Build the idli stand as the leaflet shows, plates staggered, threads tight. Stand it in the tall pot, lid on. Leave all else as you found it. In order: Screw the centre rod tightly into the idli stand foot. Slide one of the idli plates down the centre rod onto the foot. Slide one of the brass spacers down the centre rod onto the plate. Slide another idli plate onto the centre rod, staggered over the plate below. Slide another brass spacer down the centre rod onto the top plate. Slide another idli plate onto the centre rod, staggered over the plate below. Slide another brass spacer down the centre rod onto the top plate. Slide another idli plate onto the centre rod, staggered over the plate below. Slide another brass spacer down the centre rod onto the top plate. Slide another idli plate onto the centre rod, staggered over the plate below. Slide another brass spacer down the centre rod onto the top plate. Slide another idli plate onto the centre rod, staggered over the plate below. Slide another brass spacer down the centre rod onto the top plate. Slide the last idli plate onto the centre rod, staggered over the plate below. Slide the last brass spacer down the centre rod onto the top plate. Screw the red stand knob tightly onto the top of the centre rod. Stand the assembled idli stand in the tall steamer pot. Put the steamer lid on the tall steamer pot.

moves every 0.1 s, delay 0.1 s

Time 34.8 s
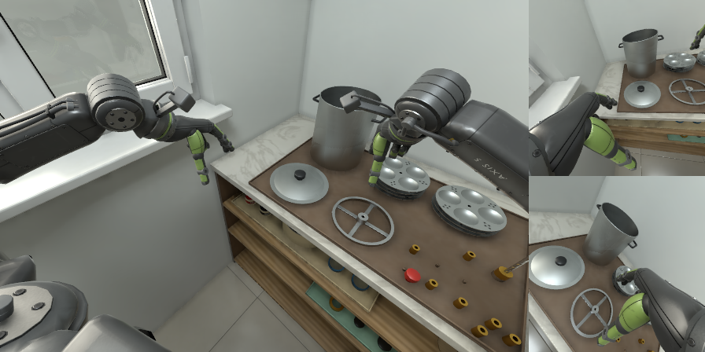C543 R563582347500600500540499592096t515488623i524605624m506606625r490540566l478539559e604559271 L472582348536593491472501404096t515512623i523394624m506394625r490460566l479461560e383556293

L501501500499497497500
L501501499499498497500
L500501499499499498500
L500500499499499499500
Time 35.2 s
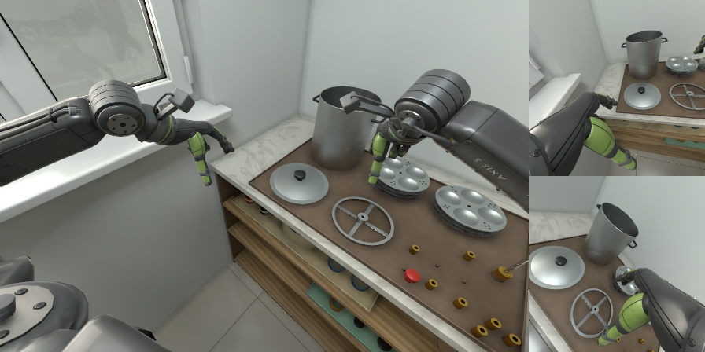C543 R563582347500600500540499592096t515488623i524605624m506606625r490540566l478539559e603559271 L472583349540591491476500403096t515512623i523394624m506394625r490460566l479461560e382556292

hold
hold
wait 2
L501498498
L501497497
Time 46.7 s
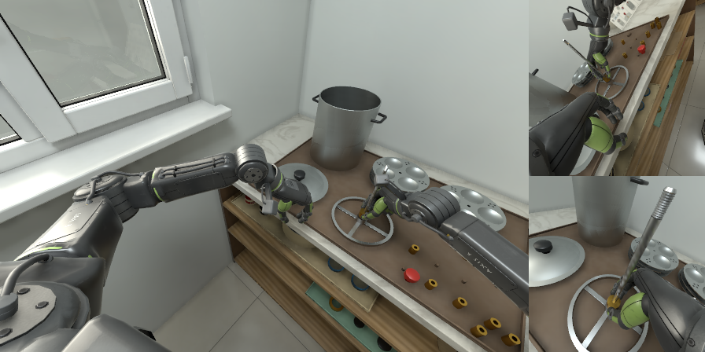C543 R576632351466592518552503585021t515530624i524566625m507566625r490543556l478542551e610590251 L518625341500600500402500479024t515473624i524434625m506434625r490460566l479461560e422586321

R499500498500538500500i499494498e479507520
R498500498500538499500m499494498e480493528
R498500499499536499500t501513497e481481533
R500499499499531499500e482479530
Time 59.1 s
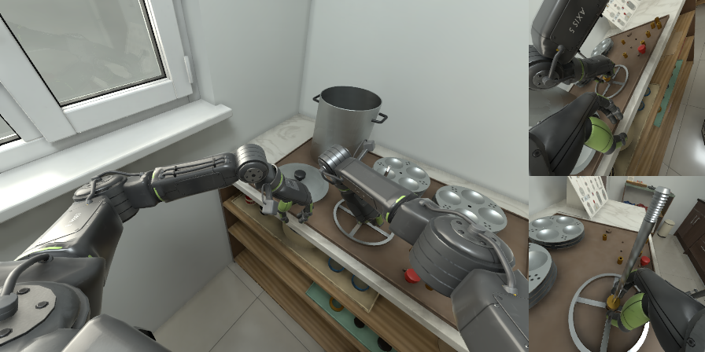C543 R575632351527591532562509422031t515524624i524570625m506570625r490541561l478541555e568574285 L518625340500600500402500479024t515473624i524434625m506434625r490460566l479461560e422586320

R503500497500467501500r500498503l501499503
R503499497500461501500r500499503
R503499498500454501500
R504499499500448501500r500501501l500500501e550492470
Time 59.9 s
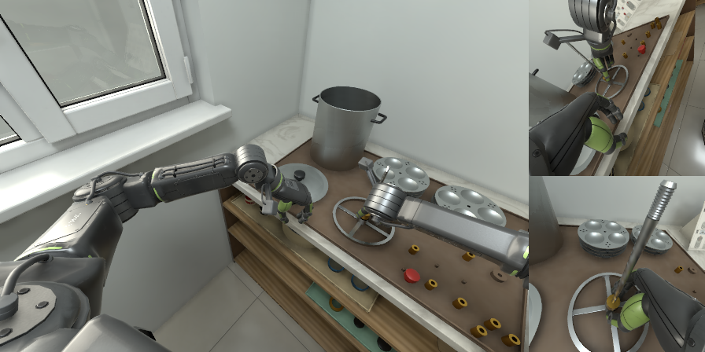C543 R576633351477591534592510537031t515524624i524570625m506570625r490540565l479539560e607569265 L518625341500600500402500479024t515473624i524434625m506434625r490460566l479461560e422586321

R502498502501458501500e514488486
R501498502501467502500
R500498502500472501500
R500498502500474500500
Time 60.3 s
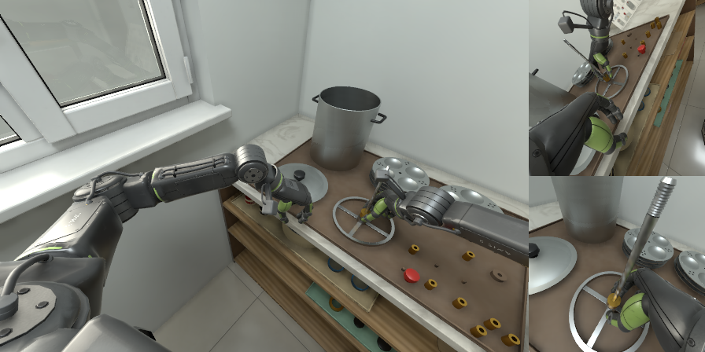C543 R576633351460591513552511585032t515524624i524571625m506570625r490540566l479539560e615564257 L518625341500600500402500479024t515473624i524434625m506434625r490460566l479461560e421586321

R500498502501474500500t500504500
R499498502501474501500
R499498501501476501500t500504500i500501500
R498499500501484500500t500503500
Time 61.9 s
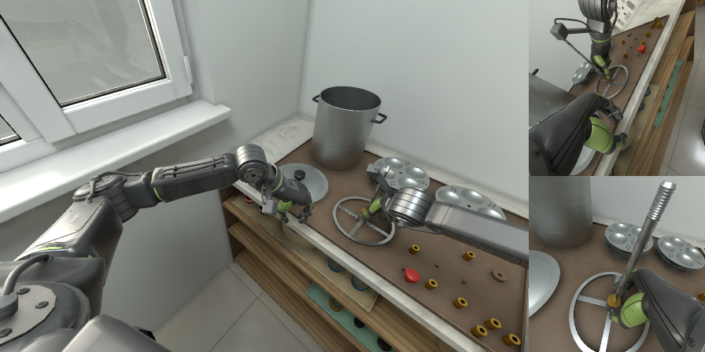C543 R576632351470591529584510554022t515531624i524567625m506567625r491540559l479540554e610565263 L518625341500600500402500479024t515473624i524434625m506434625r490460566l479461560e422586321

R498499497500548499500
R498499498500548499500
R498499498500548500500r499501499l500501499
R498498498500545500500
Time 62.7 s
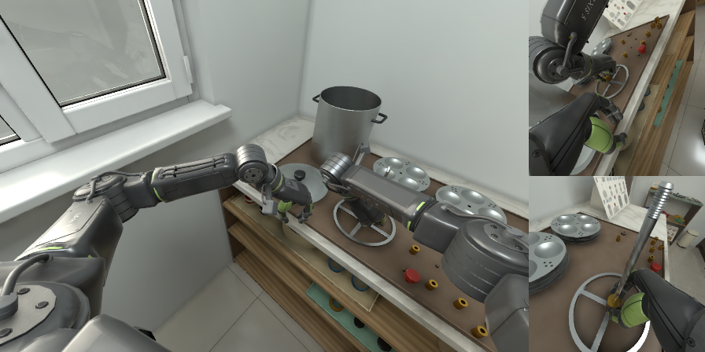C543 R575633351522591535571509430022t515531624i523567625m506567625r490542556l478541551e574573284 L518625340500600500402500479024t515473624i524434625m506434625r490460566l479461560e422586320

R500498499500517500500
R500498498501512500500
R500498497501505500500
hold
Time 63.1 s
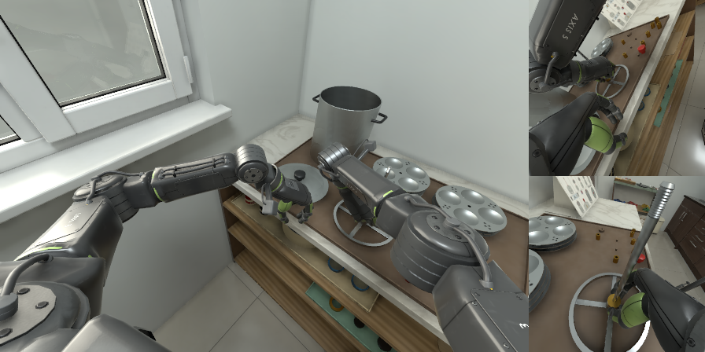C543 R575633351531591528550509414021t515531624i524567625m506567625r490542556l478541551e558573287 L518625340500600500402500479024t515473624i524434625m506434625r490460566l479461560e422586320

R502498498
hold
hold
Rt501506498i500497499m500497499
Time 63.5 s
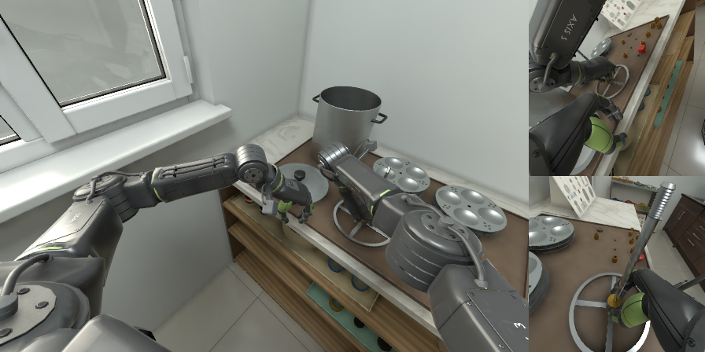C543 R575633351531591527549510413021t514531624i523567625m506567625r490542556l478541551e557573287 L518625340500600500402500479024t515473624i524434625m506434625r490460566l479461560e422586320

Rt501500500i500499500m500499500
Rt500498500i500502500m500502500
Rt500496500i500504500m500504500
hold
Ri500501500
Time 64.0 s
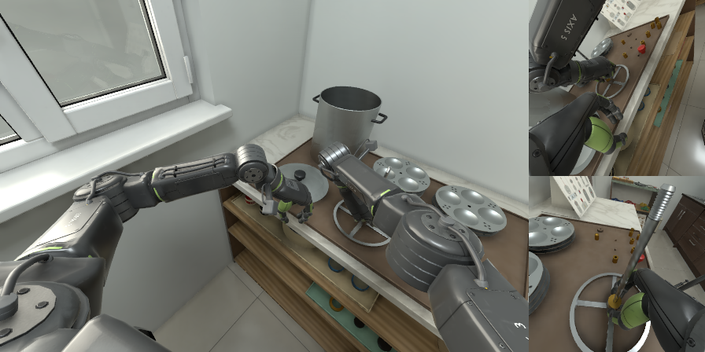C543 R575633351531591528549510413028t514528624i524571625m506571625r490542556l478541551e557573287 L518625340500600500402500479024t515473624i524434625m506434625r490460566l479461560e422586321

R500498497t500497500i500499500m500499500r500500503l500500503
Rt501497500r500499504l500499503
R501499497500497500500r500500505l501498506
R501499497500490500500r500499504l500499503
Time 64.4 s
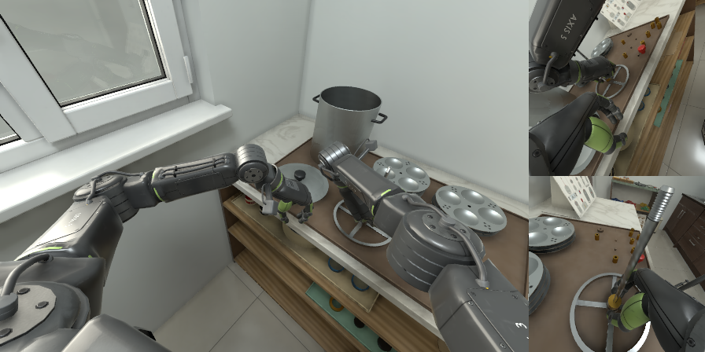C543 R575632351531591528550510414031t515524624i524570625m506570625r490542559l478541554e557572287 L518625340500600500402500479024t515473624i524434625m506434625r490460566l479461560e422586320

R502499496500485500500r500500503l500500503
R503499496500483500500r500500502l500500502
R502499497500478500500r500500502
R502499497500469501500
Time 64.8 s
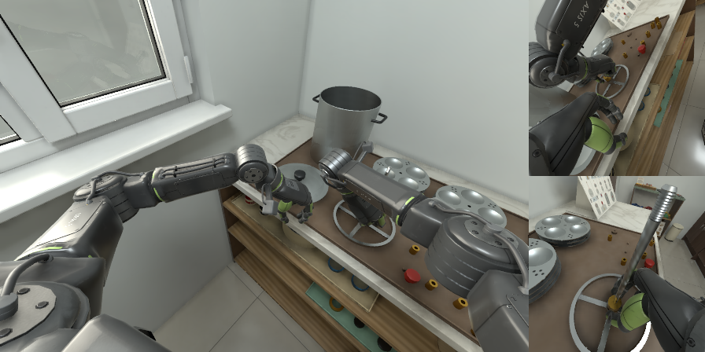C543 R575633351524591534569509428032t515524624i524570625m506570625r490542563l478540558e571573285 L518625340500600500402500479024t515473624i524434625m506434625r490460566l479461560e422586321

R503499496500463501500r500499501l501500501
R504500497500456501500r500499501
R504500499500449501500r500499501
R504499499500446501500r500500501l500499501e548491468
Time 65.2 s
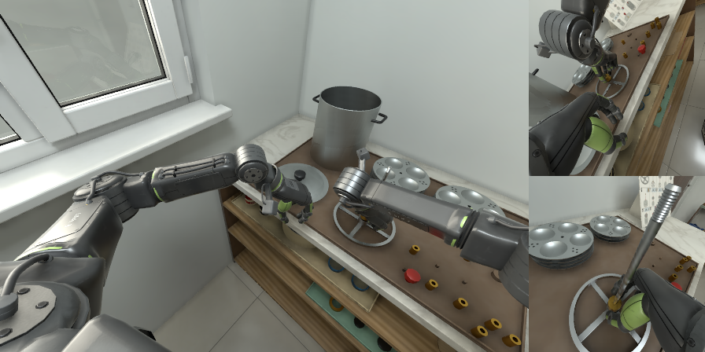C543 R576633351499591541598510481032t515524624i524570625m506570625r490541565l479540559e591570277 L518625340500600500402500479024t515473624i524434625m506434625r490460566l479461560e422586321

R503499500500445501500r500500501
R502499500500447501500
R502498501500450501500
R502499502501456501500e515488485
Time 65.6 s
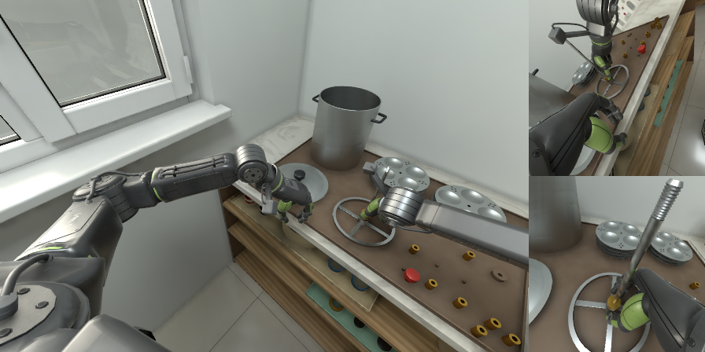C543 R576633351469591527581510558032t515524624i524570625m506570625r490540566l479539560e610566263 L518625341500600500402500479024t515473624i524434625m506434625r490460566l479461560e422586321

R501499502501466501500
R501498502500474501500
R500498502500476501500
R500498502501476501500t500503500i500495500m501496500
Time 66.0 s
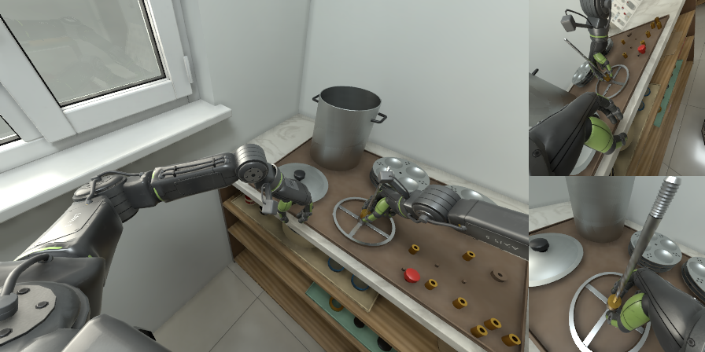C543 R576633351459591509543511590032t515524624i524570625m506570625r490540566l479539560e614561258 L518625341500600500402500479024t515473624i524434625m506434625r490460566l479461560e422586321

R500498502501475500500t500504500m501495500
R499498501500475500500i500495500m500495500
R499498501500478500500t500498500i500495500m500495500e493523503
R499499499501487500500i500495500m499500500
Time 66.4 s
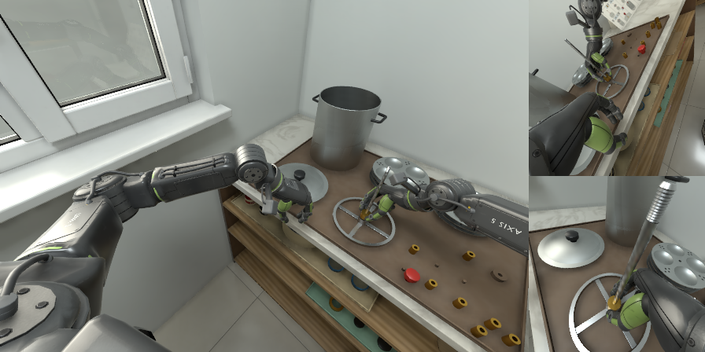C543 R576632352458591494508510599025t515526624i524565625m506566625r490540566l479539560e613564259 L518625341500600500402500479024t515473624i524434625m506434625r490460566l479461560e422586321

R499499498501499500500i500494500m500501500
R499499497500512500500t500504499i499498499m500497499
R500500496500521500500t501510498i499496498m500494498r500500497l500501498
R500500495500525499500t501511498i499496498m500494498l501500497
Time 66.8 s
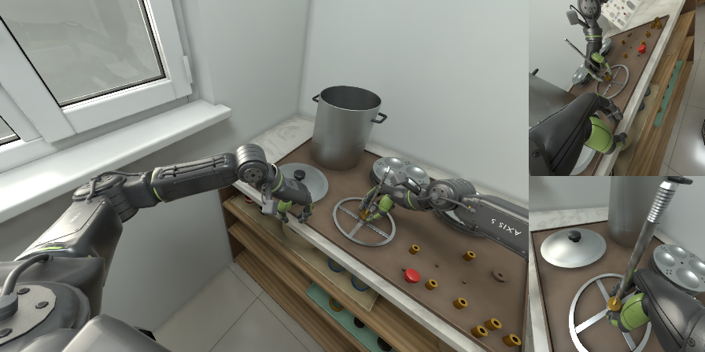C543 R576632352458591497514510599024t515525624i524562626m506565625r490540566l479539560e613566259 L518625340500600500402500479024t515473624i524434625m506434625r490460566l479461560e422586320

R500500495499525499500t501510498i499494498m500493498r500500497l501501497
R500500496499524500500t501510498i499493498m500492497r500500497l501501497
R500500496499526500500t501511498m499491497r500500497
R499500496500532499500r500500497l500500498
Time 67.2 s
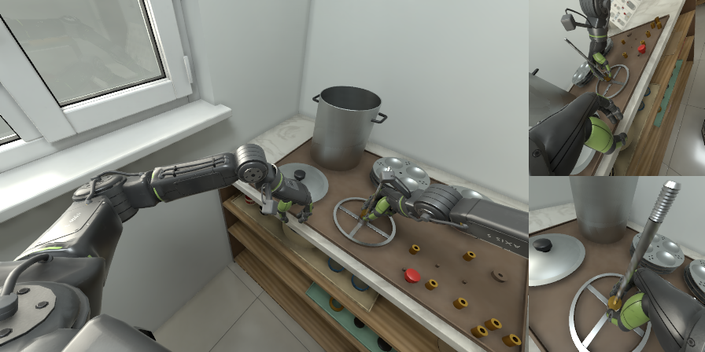C543 R576632351460591512548510587022t515527624i524562625m507565625r490540562l479540556e614560258 L518625340500600500402500479024t515473624i524434625m506434625r490460566l479461560e422586320

R498500495500538499500r500500497l500500498e488506514
R498499495500543500500t500512497l500500498e482506520
R497499496500546500500r500501498l500501498
R496499497499548499500
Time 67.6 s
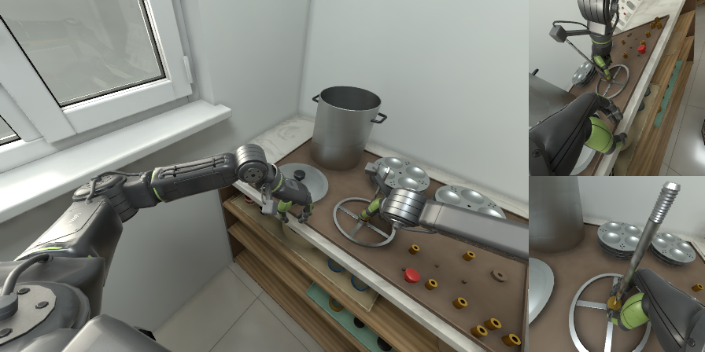C543 R576633351473591533589510545021t515527624i524562625m506565625r491540558l479540553e610562263 L518625341500600500402500479024t515473624i524434625m506434625r490460566l479461560e422586321

R496499498499548499500
R496499498500548499500r499501499l500501499
R495499499500548500500
R495499499499545500500
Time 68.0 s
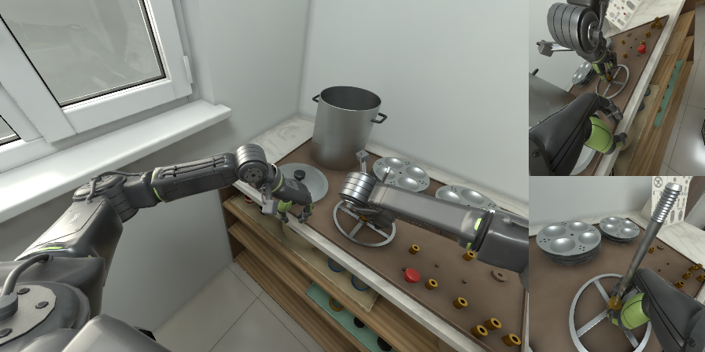C543 R576633351502591542596510474021t514527624i524562625m506565626r490542557l478542552e594567276 L518625341500600500402500479024t515473624i524434625m506434625r490460566l479461560e422586321

R496499500499540500500t502512497r500501499
R496498501500535500500
R497498500500527500500
R498499499500520500500
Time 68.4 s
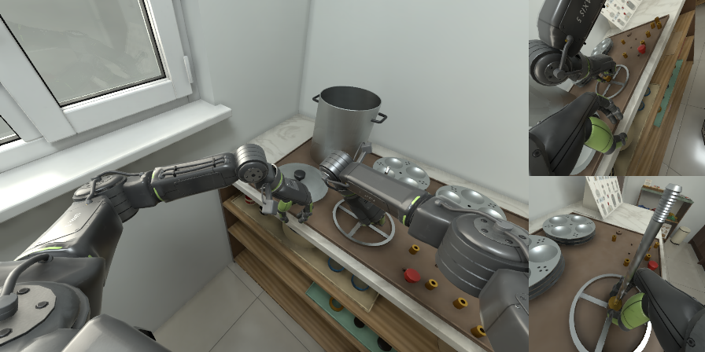C543 R576633351525591533567509426021t514527624i524562625m506565626r490542556l478542551e574571285 L518625340500600500402500479024t515473624i524434625m506434625r490460566l479461560e422586321

R498498500501517500500t502509498i499495499m500492497
R499498499501512501500t502508498m500493497
Rt502509498i499495498m500492497
R500498497500501500500t502508498i499496498m500493497
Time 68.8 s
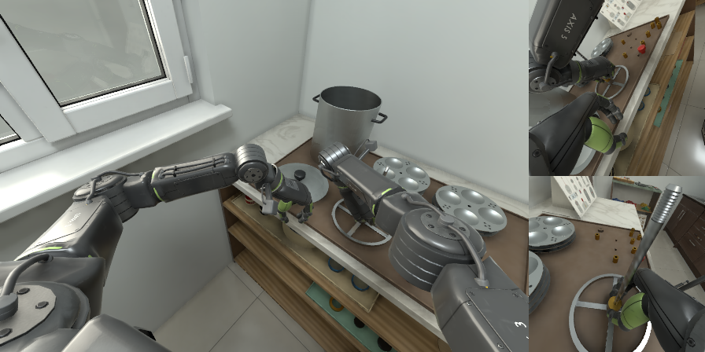C543 R575633351531591527549510413021t514527624i524562626m506565626r490542556l478542551e558572287 L518625340500600500402500479024t515473624i524434625m506434625r490460566l479461560e422586320

hold
Ri499496499
hold
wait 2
R501497496
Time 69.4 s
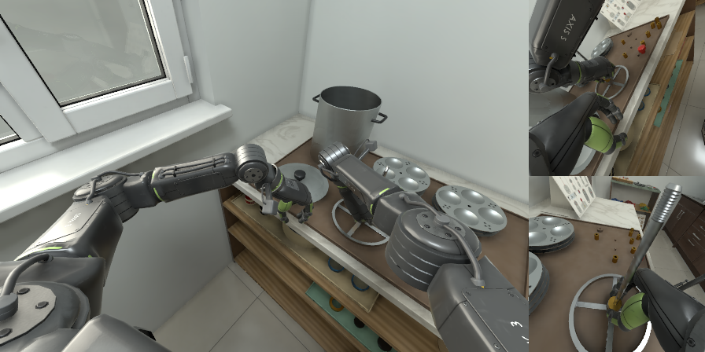C543 R575633351531591527549509413022t515527624i524562625m506565625r490542556l478542551e556572287 L518625340500600500402500479024t515473624i524434625m506434625r490460566l479461560e422586320

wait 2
Ri499497499m500494498
Rt501504499i500498499m500497499
Rt500499500i500501500m500501500
Rt500498500i500502500m500502500
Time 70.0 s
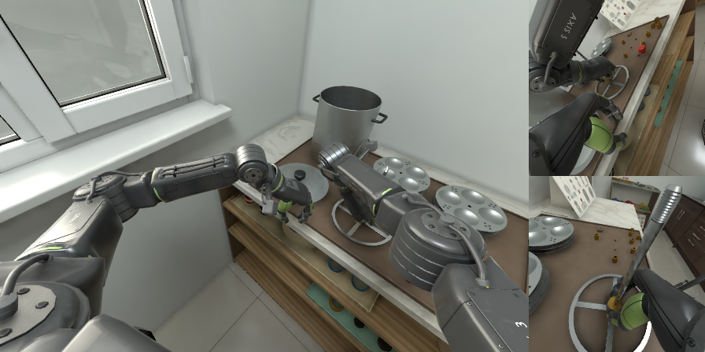C543 R575633351531591527549509413022t515526624i524562625m506565625r490542556l478542551e558572287 L518625340500600500402500479024t515473624i524434625m506434625r490460566l479461560e422586320

Rt500496500i500504500m500504500
hold
Rt500499500i500506500m500503500r500499501l500499501
Rt500501500m500502500r500497503l500500503
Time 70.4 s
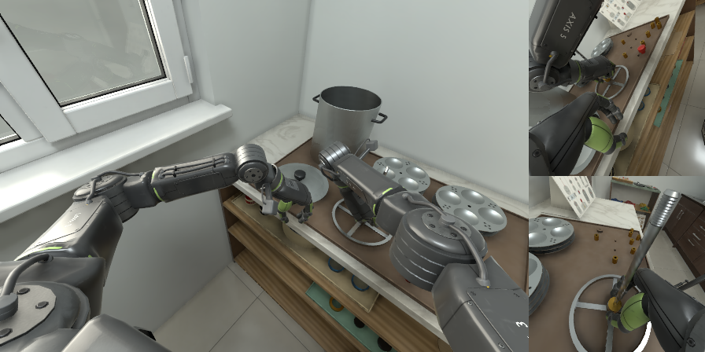C543 R575632351531591527549509413030t515522624i524565625m506568626r490542556l478542551e558572287 L518625340500600500402500479024t515473624i524434625m506434625r490460566l479461560e422586321

Rr500499506l500499504
R501499497500495500500r500499505
R501499496500487500500l501497504
R503499496500483500500r500500502l501498503
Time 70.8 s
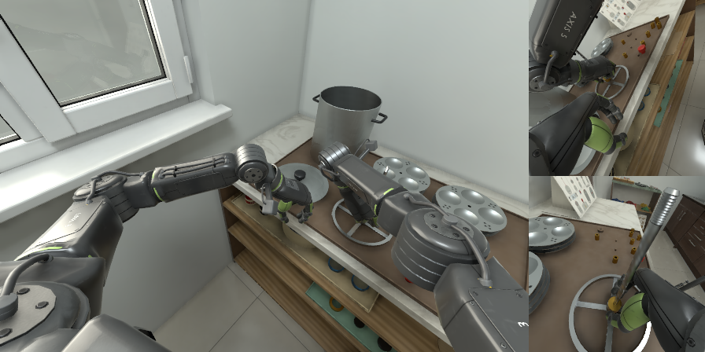C543 R575632351530591528551509415032t515523624i524570625m506570626r490540562l478541555e561572287 L518625340500600500402500479024t515473624i524434625m506434625r490460566l479461560e422586320

R503499496500481501500r500500502l501499503
R502499497500473501500r500500502
R502499497500465500500r500500502
R503499496500459501500
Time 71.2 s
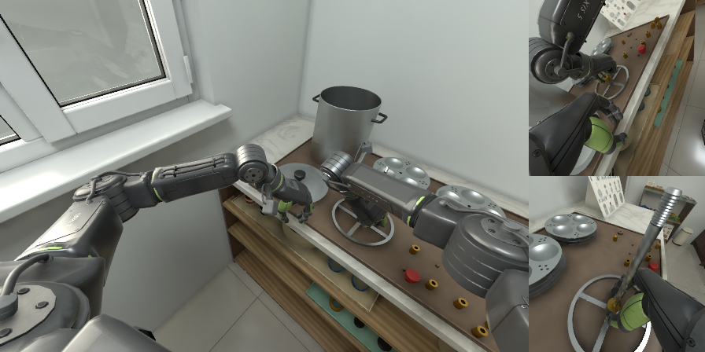C543 R576632351519591537576510436033t515522624i524570625m506570626r490540564l479539559e578570283 L518625340500600500402500479024t515473624i524434625m506434625r490460566l479461560e422586320

R505499497500453501500t500502500
R505499498500447501500
R504499499500445501500
R504499500500446501500t500503500
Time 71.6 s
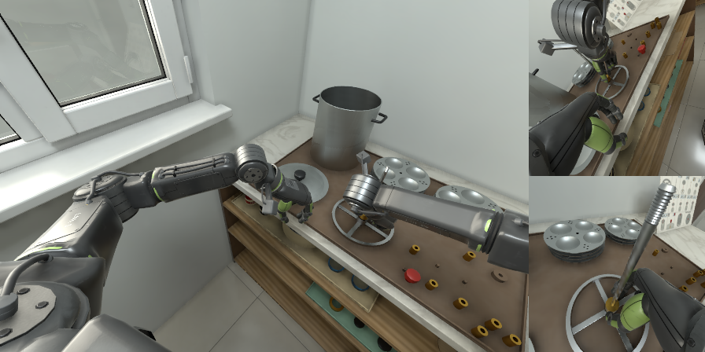C543 R576632351491591540600510501033t515522624i524570625m506570626r490540565l479539559e599565273 L518625340500600500402500479024t515473624i524434625m506434625r490460566l479461560e422586321

R503499502500449501500
R502499503501451501500t500501500
R501498502501461501500t500499500e511489488
R501498502501472501500
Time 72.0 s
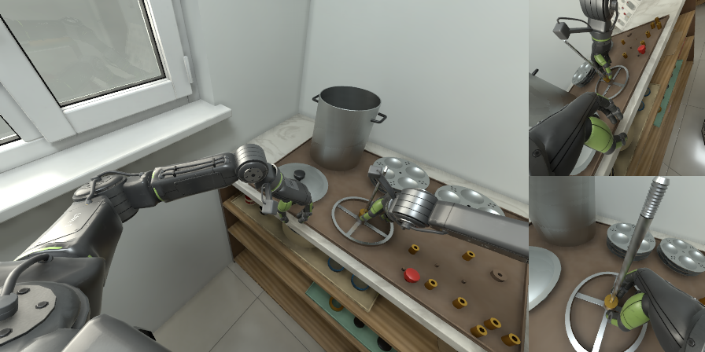C543 R576633351465591521569510571030t515525624i524570625m506570626r490540565l479539559e613561260 L518625341500600500402500479024t515473624i524434625m506434625r490460566l479461560e422586321

R500498502500476501500
R500499501500477501500
R500497502501477500500t500505500i500496500m500495500
R500498502501477500500
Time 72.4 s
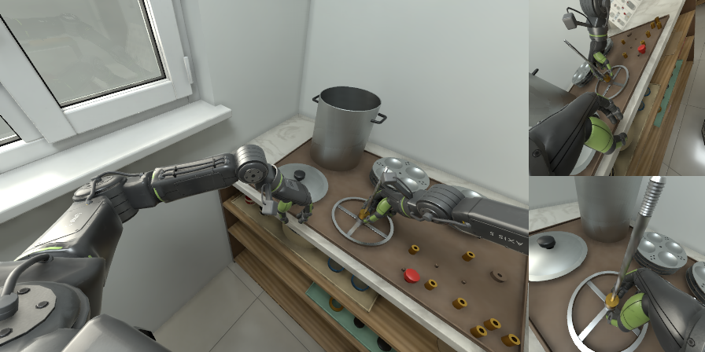C543 R576633351458591506536511593032t515524624i524570625m506570626r490540565l479539559e614558259 L518625341500600500402500479024t515473624i524434625m506434625r490460566l479461560e422586321

R499498501501476500500i500495500m500494500e497529501
R498499500500479500500t500504500i500501500m500494500
R499499498500489501500t499500500i500499500m500499500
R498499497500501500500t500504499i499496499m500498498
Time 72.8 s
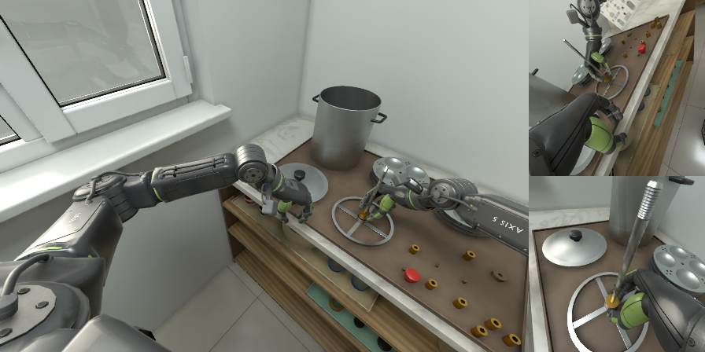C543 R577632352459591492504510599023t515528624i524568626m506565626r490540565l479539559e613566259 L518625340500600500402500479024t515473624i524434625m506434625r490460566l479461560e421586321

R498500496500514499500t501510497i499493498m500495497r500500498l500501498e504493496
R499500495500522499500t502513496i499492498m500493497r500500497l501500497e505486496
R499500495500524500500r500500497l501500497
R499500496500524500500m500492497r500500497l501500498
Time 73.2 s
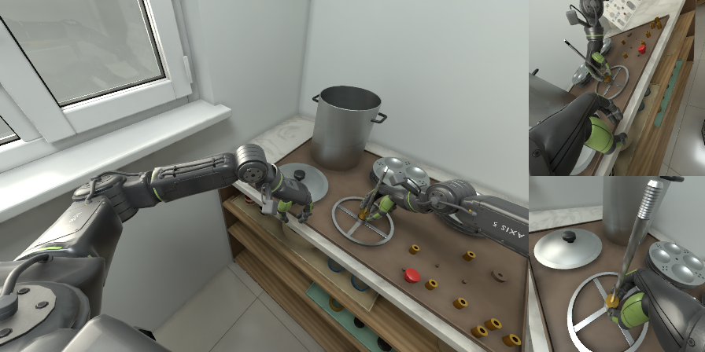C543 R577632351458591499520510597021t514530624i524567625m506565625r490540564l479539557e614563258 L518625340500600500402500479024t515473624i524434625m506434625r490460566l479461560e421585321

R499500496500524499500r500500497l500500498
R499500496499526499500r500500497l500500498
R499500496499532500500t502509498i499494499m500494498r500500497l500500498
R498500497500539500500t502512497i499493499m500493498r500501497l500501498
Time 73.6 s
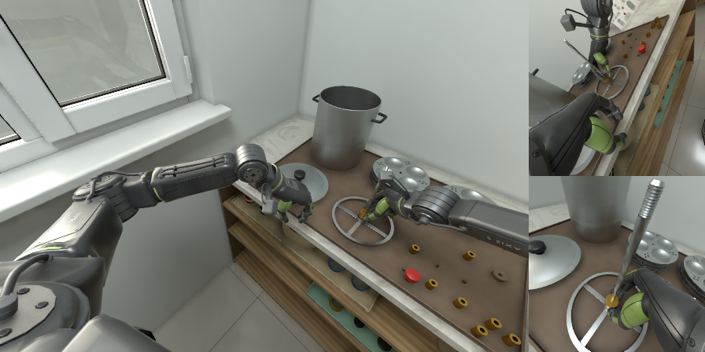C543 R576632351461591515554510583021t515530624i524567625m506564625r490540560l479539554e614560259 L518625341500600500402500479024t515473624i524434625m506434625r490460566l479461560e422586321

R498499497500543499500l500501498
R497499498500546499500m499495498
R497499499500548500500t503514496i499495498r499501499l500501499
R497500499500548500500
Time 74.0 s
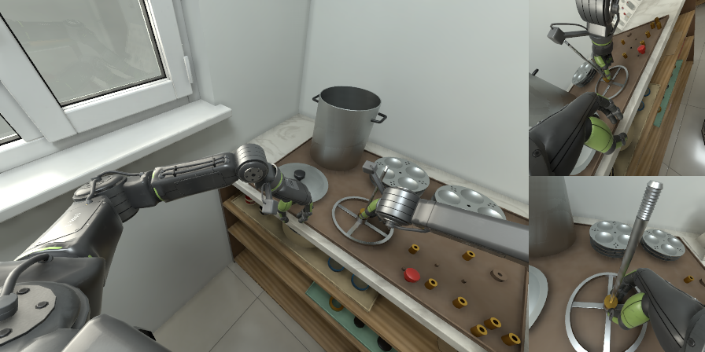C543 R576632351477591535593510535019t514529624i524565626m506562625r490541557l479540552e607564267 L518625341500600500402500479024t515473624i524434625m506434625r490460566l479461560e422586321

R497499499499548499500
R497499499499548499500m500498499r500502499l500501499
R498499500500545500500
R498499500500541500500t504511497
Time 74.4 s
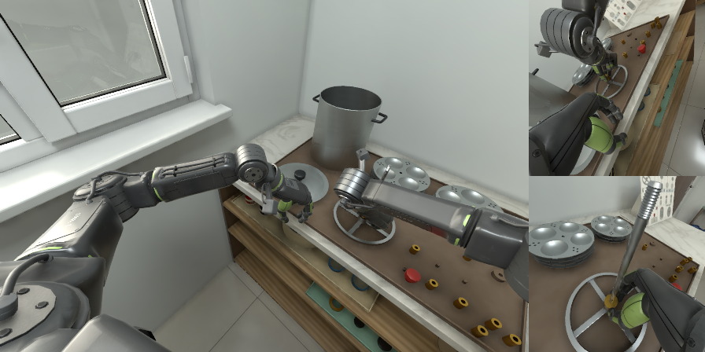C543 R576632351507591541593509464019t513530624i524566625m506562624r490542556l478541551e589569279 L518625341500600500402500479024t515473624i524434625m506434625r490460566l479461560e422586321

R499499499500536500500i499494498
R499499499500527500500t504508498i499495499m500499500
R499498499500520500500t504509498
R500498498500516500500t503508498
